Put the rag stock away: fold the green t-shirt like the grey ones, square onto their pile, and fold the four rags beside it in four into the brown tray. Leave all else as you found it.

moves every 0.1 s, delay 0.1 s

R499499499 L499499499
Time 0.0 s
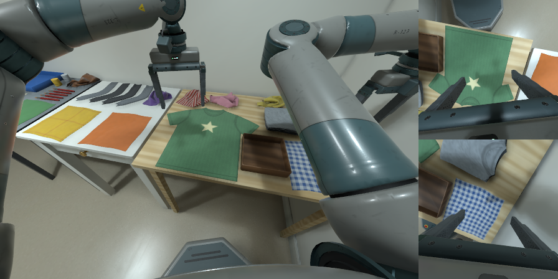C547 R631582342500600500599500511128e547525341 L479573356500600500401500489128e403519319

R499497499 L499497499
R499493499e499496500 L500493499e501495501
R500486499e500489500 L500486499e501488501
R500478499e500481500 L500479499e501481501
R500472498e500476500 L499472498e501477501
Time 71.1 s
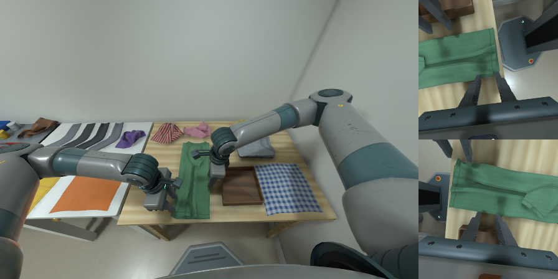C547 R502648320484599500498499600040e594564340 L466650298514599500498501400040e372583302

R496512452499500498500 L507510498500498500500
R494514454 L508513498500498500500
R494517463 L508515499500498500500
R495519473 L508516499
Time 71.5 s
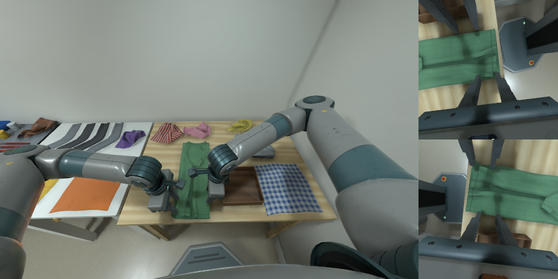C547 R501652305485599500498500600040e586571341 L468653298514599500501500400040e374586302

R496520485e487517498 L506518499
R496520493e493514498 L505519499
R497517498 L503517499
R498513499 L503513499
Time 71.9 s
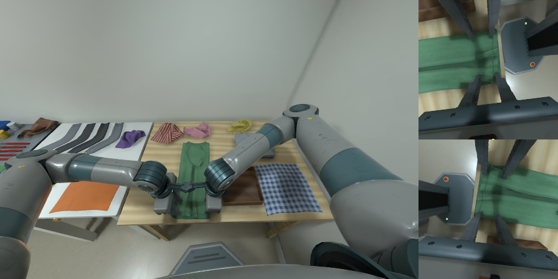C547 R499659298486599500498500600040e580578341 L470659297514599500502500400040e377591302

R500508499 L502507499
hold
hold
hold
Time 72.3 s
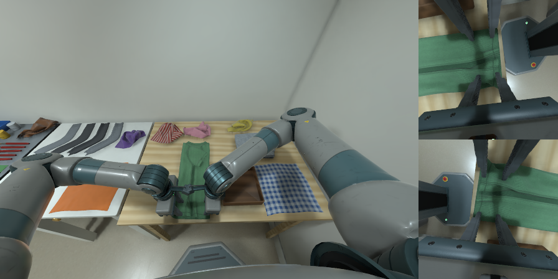C547 R499663298486599499498500600040e580581340 L471663297514599500502500400040e377594301

hold
hold
R501499499 L501499500
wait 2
L501500499
R500501499 L501501499
R500502499
L501502499
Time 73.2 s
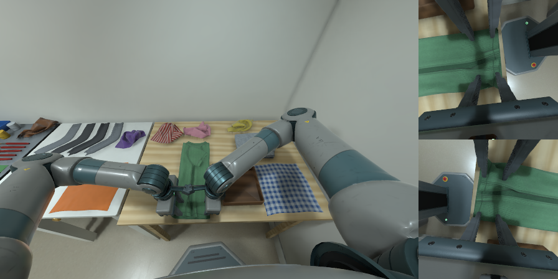C547 R499663298486599499498500600040e580581340 L471663298514599501502500400040e377594301

R500502499 L501502499
R500502499 L501502499
R500502499 L501502499
R500502499
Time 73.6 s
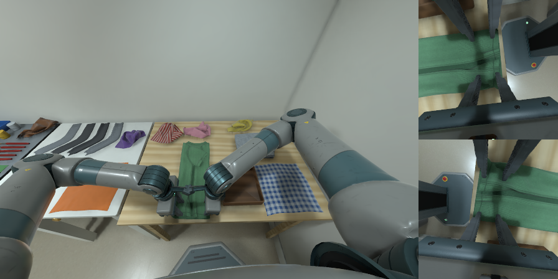C547 R499664298486599499498500600040e580582340 L471664298514599501502500400040e377594301

R500502499 L500501499
R500502499 L500501499
hold
hold
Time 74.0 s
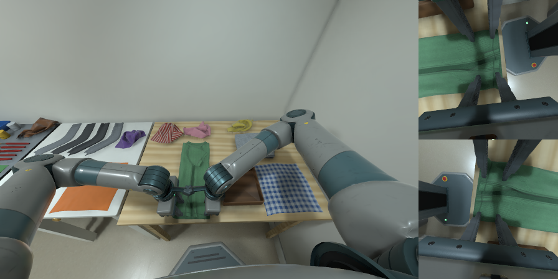C547 R499665298486599499498500600040e580582340 L471664298514599501502500400040e377595301

hold
R500500499501500500494 L500500499500500500494
R500501499 L501501499
L501501499500500500494
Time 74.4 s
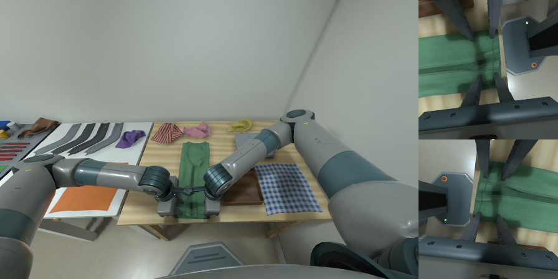C547 R499665298486599500498500600034e580583340 L471665298514599501502500400034e377595301

R500502499500500500494 L501501500
L501501500500500500494
R500501499500500500494
L501501499500500500494
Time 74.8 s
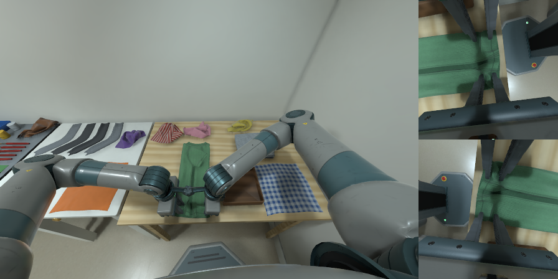C547 R499665298486599500498500600022e580583340 L471665298514599500502500400023e378595301

R501502500500500500494 L500502499
L500502499500500500494
R501502499500500500494
L500501499500499500496
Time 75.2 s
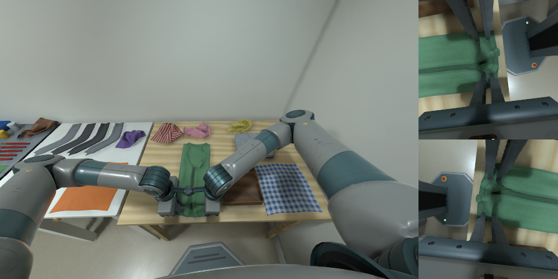C547 R499665298486599500498500600011e580583340 L471665298514599500502500400011e378595301

R500502499500500500496 L500502499
L500502499500500500497
R500502499500500499497
hold
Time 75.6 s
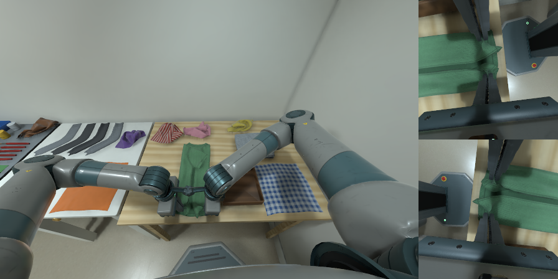C547 R499665298486599500498499600002e580583340 L471665298514599501502500400003e377595301

hold
R501501499
L500502500500500500504
R501502499499500500504
hold
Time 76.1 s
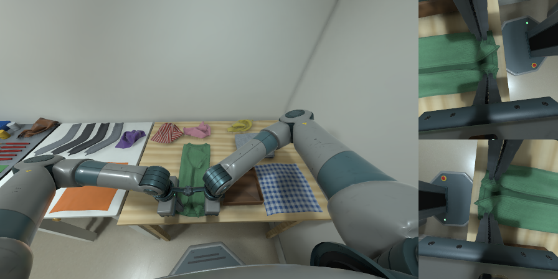C547 R499665298486599500498499600002e579583340 L471665298514599500502500400003e377595301

R500502499
R500502499500500500500
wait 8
R501500499 L500500499
R501498499 L499498499
R502494500499499500500 L498494500499499500500
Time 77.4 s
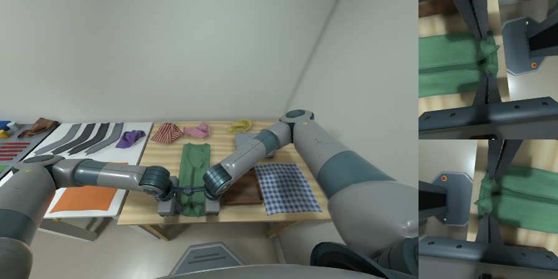C547 R499665298486599500498500600002e580583340 L471665298514599500502500400003e377595301

R502489500498499500500 L497489500498499500500
R503484501 L496484501
R503481501497500500500 L496481502497500500500
R504479503497500500500 L495478504
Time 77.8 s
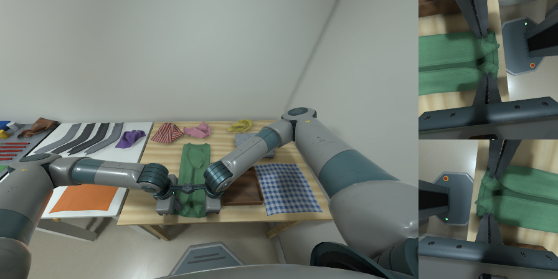C547 R499662298486599498498502600002e581580340 L470662298514599499502499400003e376593301

R504478506497500500500 L495477505497500501500
R504478507497500500500 L494478507497500501500
R504479509 L495480508
R503482508498500500500 L495483508498500500500
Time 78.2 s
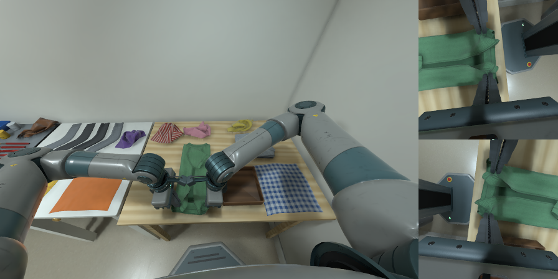C547 R500655300486599495498505600002e584574341 L468655300514599496502495400003e375587302

R503486508 L497486507
R502490505 L498489506499500500500
R502493504 L499493504
L499496502
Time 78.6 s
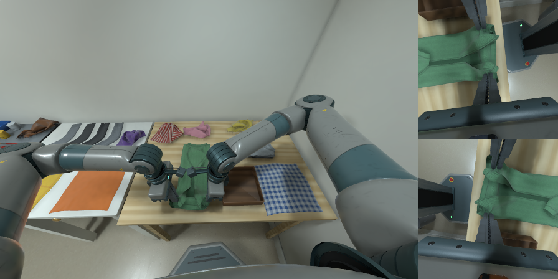C547 R501650303486599493498507600002e587569341 L467650303514599494502494400003e373583303

hold
hold
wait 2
R500497501499500500500 L501497501
R500495503 L500495503499501500500
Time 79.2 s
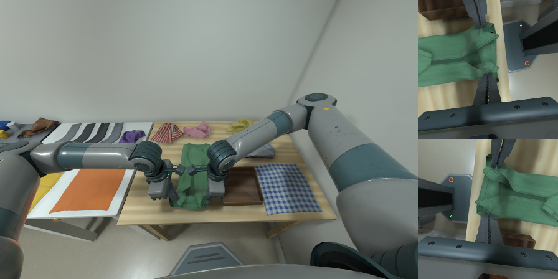C547 R501649304486599493498507600002e587568341 L466649303514599494502493400003e373582303

R500491507498500500500 L500491507
R501488510 L499488510498501500500
R500484515498499500500 L499484515497500500500
R500481520497499500500 L498481519497500500500e499482505
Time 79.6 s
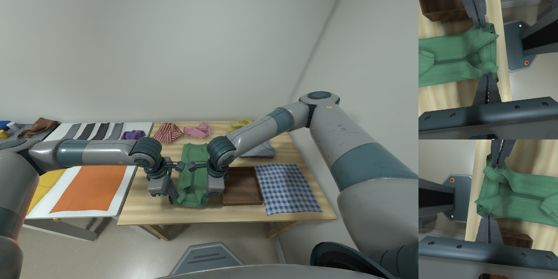C547 R501647306486599491498509600002e589566341 L466646305514599492501492400003e373580303

R500480524496500500500 L498480524497500500500e500481506
R500481527496500500500 L498481526496501500500
R500483528496500500500 L499483528496501500500
R500485530496500500500 L499485529496500500500
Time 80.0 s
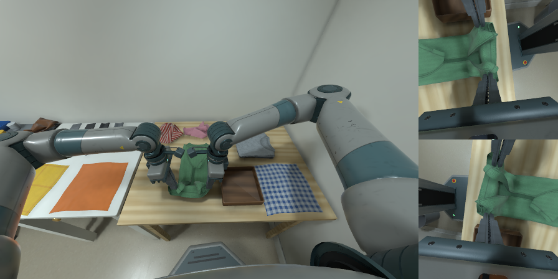C547 R501641314486598487497513599002e592560341 L465641313514598488501488401003e373575305

R500487531496500500500e503490499 L499487531496500500500
R499488532496500500500 L500488532496500500500
R499490533496499500500 L500490533496500500500
R499492534496499500500 L500492534496500500500
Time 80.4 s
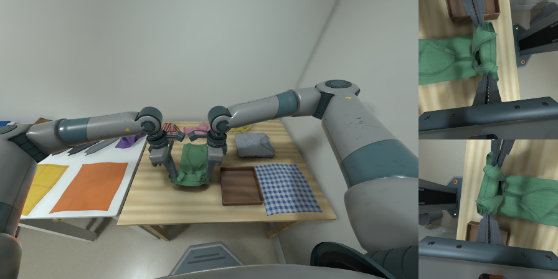C547 R501636324487597482497518598002e594557340 L465636324514597483500482402003e375571308

R500494534496500500500 L499494534496500500500
R500497533496500500500 L499497534496500500500
R500500533497500500500 L499500533497501500500
R500503533497500500500 L499503534497500500500
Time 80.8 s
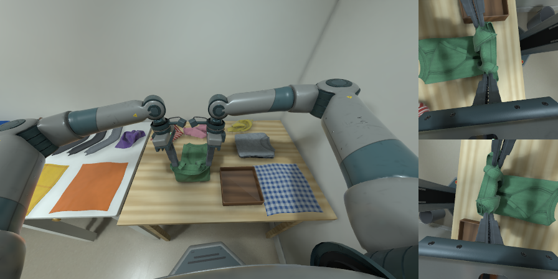C547 R501634336487596477496523597002e593557340 L465634335514596477500477403003e380570311

R499506534496500500500e486505504 L500505533496500500500
R500508534496500500500e485507504 L499507533496500500500e521501513
R499509533496499500500 L500509533496501500500
R500510531497500500500 L499510532497501500500
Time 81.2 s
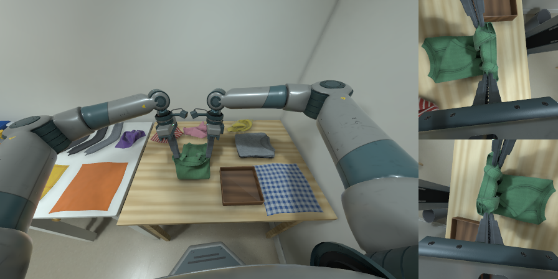C547 R501635348487595472496528596002e590558341 L465635347515595472500472404003e386570315

R500512530497500500500 L500512530497500500500
R500514529497500500500 L500514529497500500500
R500517529497500500500 L499517529497500500500
R499519528497500500500 L499520528497500501500
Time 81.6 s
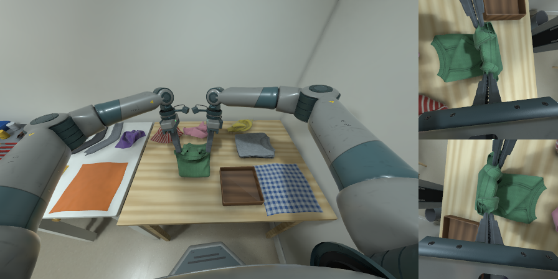C547 R501640359487593467496533594002e584562342 L465640358515593468499467405003e394572320

R499522526497500499500 L499522526497500501500
R499523524497500499500 L500523525497500501500
R500523522497500500500 L500523522498500500500
R500523519498500500500 L499523518498500500500
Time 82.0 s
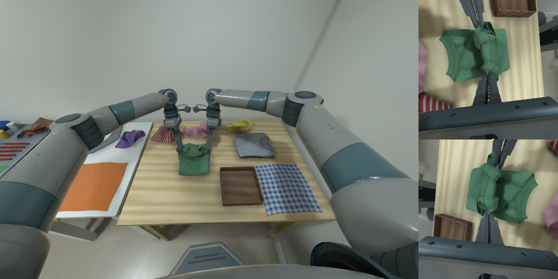C547 R500647368487592463495537593002e576568343 L464647368514592463499463407003e405575323

R500520515498500500500e472513501 L499521514498500500500
R500518510 L500517511
R500513507 L500513507
R500509504500500500500 L500509504500501501500
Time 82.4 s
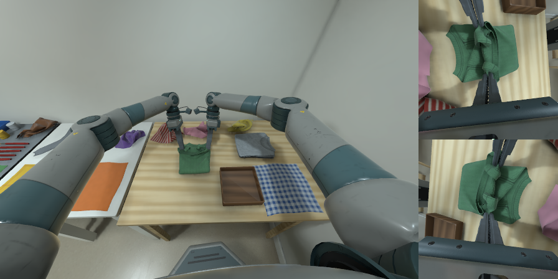C547 R500655374487590459495540591002e568573343 L464655373515590460499460408003e415578325

hold
hold
L500499499500500500500
hold
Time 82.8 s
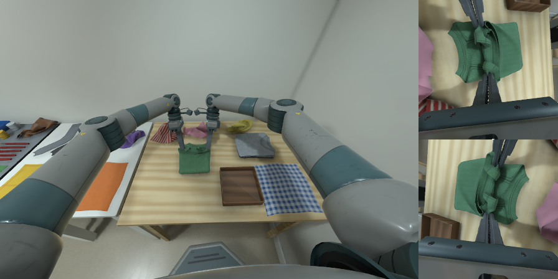C547 R500657376487590459495540591002e566574343 L464657375514591460498460409003e418579326

hold
R501499499 L500499498
hold
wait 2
R500499499499499500518 L500499498500500500517
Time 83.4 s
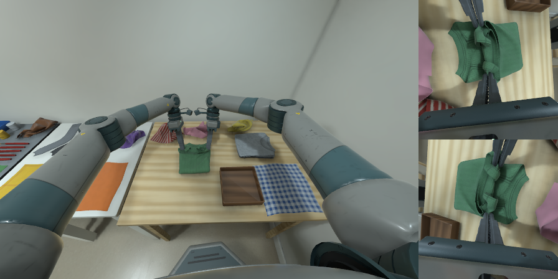C547 R500657376487590459495540591002e566574343 L464657375514591460499460409003e418579326

hold
hold
hold
R500499498
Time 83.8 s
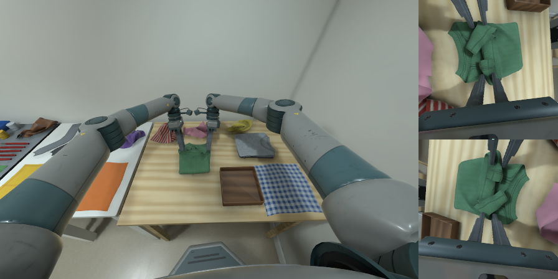C547 R500657376487590458495541591020e565575343 L464657375514590460499460409020e418579326

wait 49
R500497502501501500500 L500498502
R500496505502501500500 L500496506501500500500
R500492510504501500500 L500492510503499500500
R500487511506501500500 L500487511505499500500
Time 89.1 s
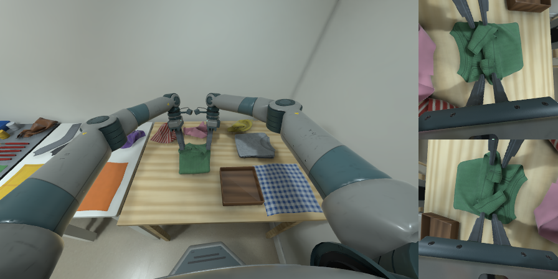C547 R500657377487591460495540591020e565574343 L464657376514591460499460408020e419579326

R499478510507501500500 L501478509507499500500
R498471506508501500500 L503471506508499500500
R497472499508500500500 L505472499508500500500
R496479491507500500500e514483501 L506479491506500500500
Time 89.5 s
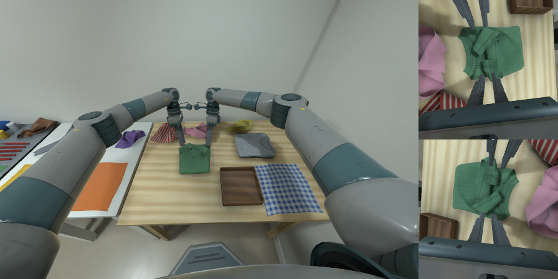C547 R500650380487594467496533594020e568570343 L465650380514593468500467406020e416575326

R496487480505500500500 L506487480505500500500
R495492471504501500500 L506492472504499500500
R495495466 L506495467
R496496466 L506496466
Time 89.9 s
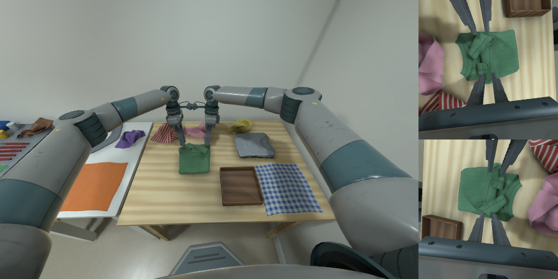C547 R498645374487596474497526597020e575564344 L467645373514595474500474404020e406572324

R497497472 L505497471
R498498479 L503499479
R499499488 L501499487
hold
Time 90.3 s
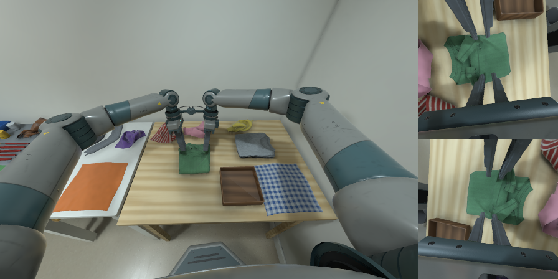C547 R497645365487596475497525597020e580564343 L468645365514596474500474403020e399573322

hold
L501499499
hold
hold
R500500496501499500500 L500500496501500500500
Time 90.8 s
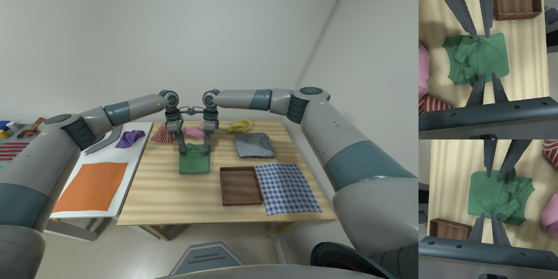C547 R497645365487596474497526597020e580564343 L468645364515595474500474404020e399573321

R499500493 L500500493
R499502488e500500500 L500502488502500500500
R499503485502500500500e502498500 L501503485
R499507481 L501507482502500500500
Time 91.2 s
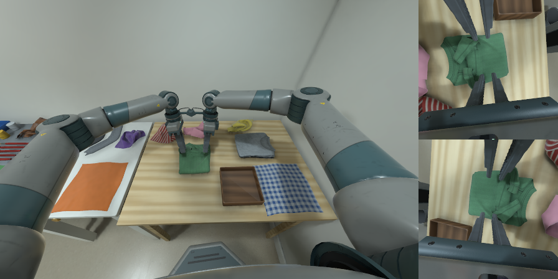C547 R497645363487596475496525597020e580564343 L468645362514596475500475403020e397574320

R498510480503500501500 L502510480503500500500
R499514482503500501500 L501514482503500500500
R499517487504500500500 L501517487504500500500
R500522492504500500500 L500522492504500500500
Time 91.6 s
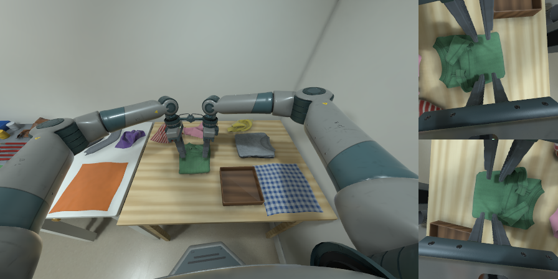C547 R496648357487597478496522597020e583564342 L469648357514597478500478402020e393576318

R500525497504500500500 L501525497505500500500
R500522504 L500522504
R500515512502500500500 L500515512
R500507520 L500507520
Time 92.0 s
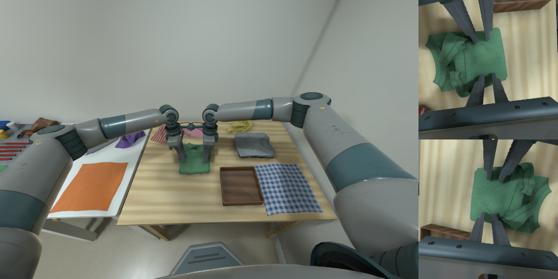C547 R496656356487597482496518598020e583568342 L469656355514597483500482402020e392580316

R500503525 L500503525
R499500527e487501502 L500500527
R499500527e486500502 L499499528
R499499527 L499499527
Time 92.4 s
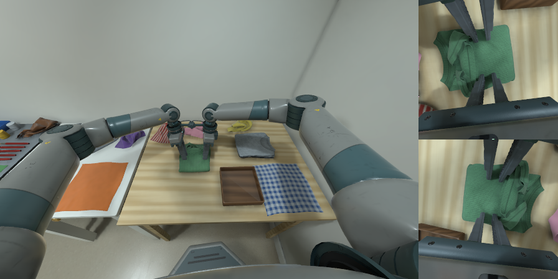C547 R496659364487598482496517598020e580570342 L469659363514597483500482402020e396580318

R500499527 L499499527
R500499527 L500499527
R500500527 L500500527
R500500528 L500500527
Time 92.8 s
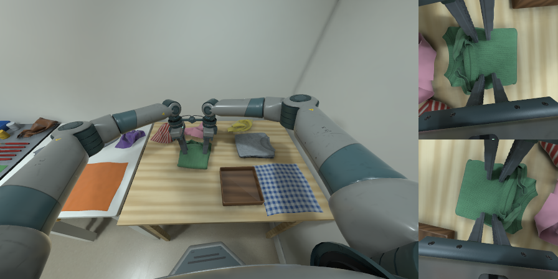C547 R496659373487598482496517598020e575570343 L468659373514597483500482402020e402580321

R499501528502500500500 L499501528502500500500
R499501528 L499501528503500500500
R499501527503500500500 L499500528504500501500
R500497526504501500500e483498501 L500497526505499501500
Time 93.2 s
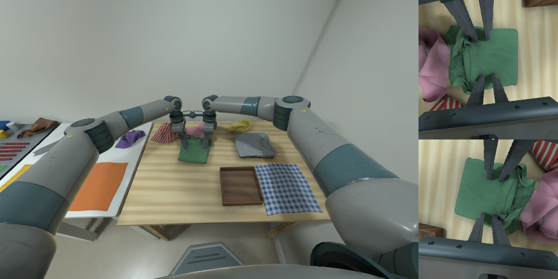C547 R495659383487598483496517599020e570572343 L468659382515598483500483401020e410579324

R500492523506501500500 L500492523505499501500
R500484518507501500500 L500485517506499500500
R500478510508500500500 L500478510507500500500
R500473501507500500500 L500473501508500500500
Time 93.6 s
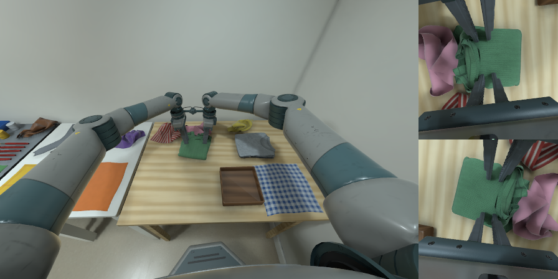C547 R495658391486598488497512599020e566570344 L468658391514598488501488401020e415577326

R500471492507500500500 L500471492507500500500
R500473485506501500500 L500473485506499500500
R501475481505501500500 L500475480505499500500
R501481478503500501500 L501481479
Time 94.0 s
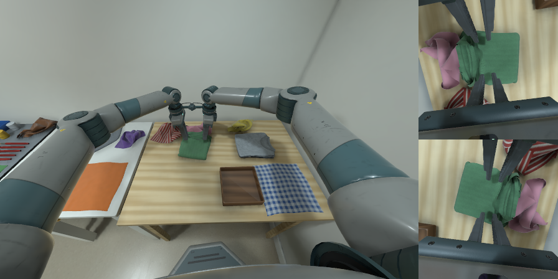C547 R495649391487599497497503600020e572563344 L468649390514599497501497400020e407573324

R501487478502500500500e514489498 L501487478502500500500
R501494477501500500500e509493499 L501493478
R501497478 L500497477
R500498477 L500499476
